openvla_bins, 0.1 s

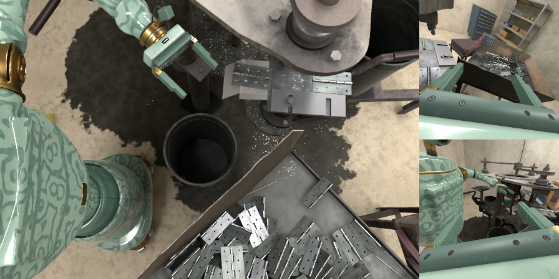R -134 333 501, -13 -95 28, 94 -21 -26, 110. L -29 -143 721, 71 70 3, -66 69 -31, 99. Camera 1743, -1 -22 -98

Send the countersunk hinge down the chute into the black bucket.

127 131 127 128 128 128 255 131 126 140 128 124 118 229
